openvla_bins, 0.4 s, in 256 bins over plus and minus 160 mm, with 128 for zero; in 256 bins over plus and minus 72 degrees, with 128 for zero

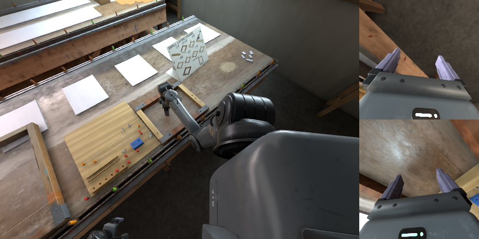R -85 -75 966, 0 50 87, -1 87 -50, 86. L -316 568 678, 0 50 87, -12 86 -49, 94. Base. Head -83 60. Camera 1654, 0 -50 -87

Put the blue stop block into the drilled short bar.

54 177 100 128 144 156 235 128 128 128 128 128 128 255 128 128 128 128 128
